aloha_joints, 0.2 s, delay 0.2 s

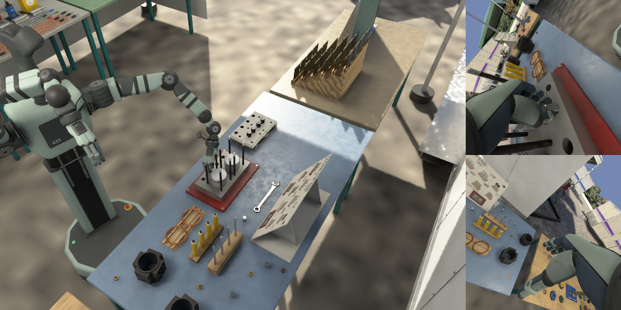R joints 157 0 65 77 73 -35 -14, 475 8 556, 0 0 -100, 100 0 0, 81, tips 13 -10 103, 18 89 104, 3 90 105, -11 90 102. L joints 102 70 29 70 7 -42 -127, 453 478 77, 11 4 -99, -49 87 -2, 11, tips 12 -27 104, 19 -49 104, 5 -51 106, -9 -36 47. Torso joints 799. Base. Camera 1397 -194 1428, -51 44 -74, 67 74 -1
[1.781, 1.217, 0.514, 1.230, 0.117, -0.734, -2.210, 0.14, 0.012, -0.027, 0.104, 0.019, -0.049, 0.104, 0.005, -0.051, 0.106, -0.009, -0.036, 0.047, 2.744, -0.001, 1.136, 1.344, 1.272, -0.609, -0.251, 1.00, 0.013, -0.010, 0.103, 0.018, 0.089, 0.104, 0.003, 0.090, 0.105, -0.011, 0.090, 0.102, 0.799, 0.000, 0.000, 0.000]

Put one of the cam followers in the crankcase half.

[1.876, 1.269, 0.481, 1.348, 0.146, -0.645, -2.251, 0.00, 0.014, -0.036, 0.101, 0.019, -0.046, 0.104, 0.005, -0.045, 0.103, -0.009, -0.035, 0.048, 2.745, 0.001, 1.137, 1.346, 1.273, -0.609, -0.251, 1.00, 0.013, -0.010, 0.103, 0.018, 0.089, 0.104, 0.003, 0.090, 0.105, -0.011, 0.090, 0.102, 0.799, 0.000, 0.000, 0.000]
